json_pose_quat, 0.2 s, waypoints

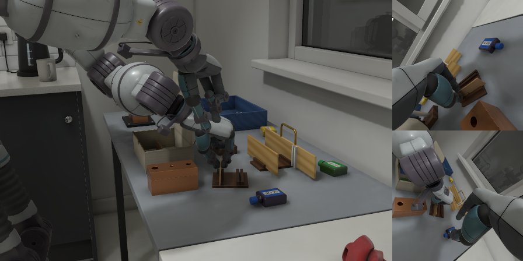R 586 -392 211, 22 2 -98, 55 83 14, 16, tips 21 33 153, 23 84 155, 9 54 93. L 633 -209 47, 17 32 -93, -99 6 -16, 0, tips 22 -50 152, 25 -67 154, 9 -54 81. Base. Camera 460 -1279 440, 10 96 -27, 99 -11 -3
{"right": {"position": [0.586, -0.392, 0.211], "rotation": [0.102, 0.292, 0.950, 0.040], "gripper": 0.016, "thumb": [0.021, 0.033, 0.153], "index": [0.023, 0.084, 0.155], "middle": [0.009, 0.054, 0.093]}, "left": {"position": [0.633, -0.209, 0.047], "rotation": [0.177, -0.682, 0.707, 0.057], "gripper": 0.000, "thumb": [0.022, -0.050, 0.152], "index": [0.025, -0.067, 0.154], "middle": [0.009, -0.054, 0.081]}, "base": [0.000, 0.000, 0.000]}

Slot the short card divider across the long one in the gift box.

{"right": {"rotation": [0.103, 0.293, 0.950, 0.039], "thumb": [0.022, 0.033, 0.153], "index": [0.023, 0.083, 0.155]}, "left": {"position": [0.633, -0.209, 0.074], "thumb": [0.023, -0.062, 0.148], "index": [0.027, -0.055, 0.150], "middle": [0.009, -0.055, 0.079]}}
